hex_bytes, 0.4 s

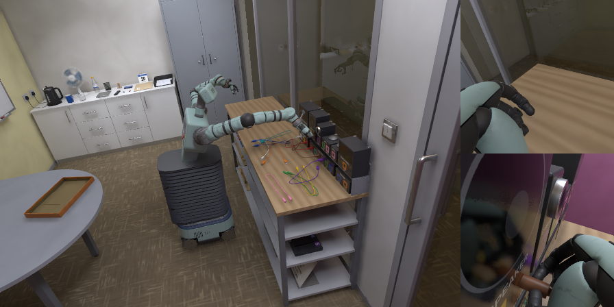R 404 879 1644, 56 82 9, 16 0 -99, 3, tips 11 28 89, 15 47 93, 5 38 52. L -46 770 2379, 50 85 -17, -31 0 -95, 37, tips 12 -5 95, 13 -74 96, 5 -36 62. Base. Camera 1013, -7 49 87, 99 13 0

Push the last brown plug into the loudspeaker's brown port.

7D382B7DF800800800F007B86F38887BF91C8CC8008008008027F380C800800800888800800800800800800800800800805801806
